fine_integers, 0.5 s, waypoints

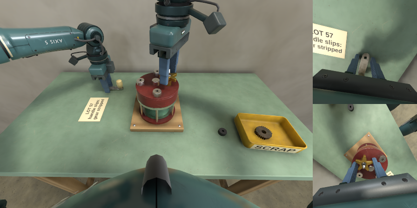R 403 -32 169, 0 0 -100, -88 47 0, 44. L 549 208 13, 0 0 -100, 100 0 0, 34. Base. Head 0 46. Camera 110 0 357, 70 0 -72, 0 -100 0
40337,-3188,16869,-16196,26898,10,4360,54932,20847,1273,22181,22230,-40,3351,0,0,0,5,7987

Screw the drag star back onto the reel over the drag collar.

40571,-3130,16759,1474,31354,-4,3423,54932,20842,1274,22281,22132,-44,3351,29,-5,-1,-5,7970
